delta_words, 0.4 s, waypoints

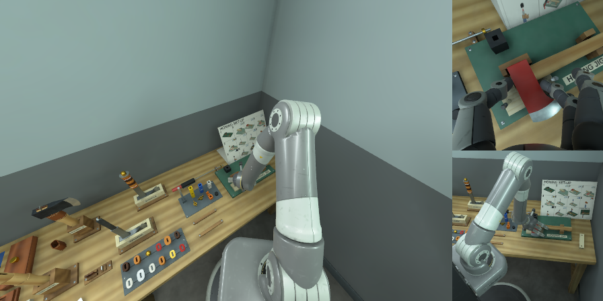R 93 851 536, 0 83 55, 100 -3 5, 54, tips 0 -41 176, 30 94 176, 0 36 178, -30 94 176. Base. Camera 917, 0 73 68, 100 0 0

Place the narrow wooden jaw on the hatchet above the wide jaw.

R right 11 up 48 away 30 tipnear 3 ccw 9 tipright 4 open 27t500484500i500518490m500519500r500519490 B500500500
